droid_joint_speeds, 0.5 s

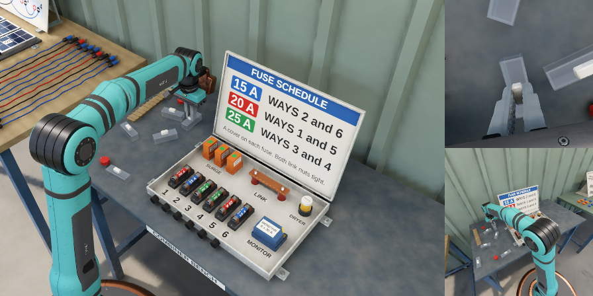R joints 6 9 96 0 74 12, 742 -70 31, 0 0 -100, 30 95 0, 11. Camera -330 -598 1032, 67 26 -70, 35 -94 -1

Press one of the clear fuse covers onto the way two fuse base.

[0.01, -0.06, -0.07, 0.00, 0.14, -0.01, 1.00]
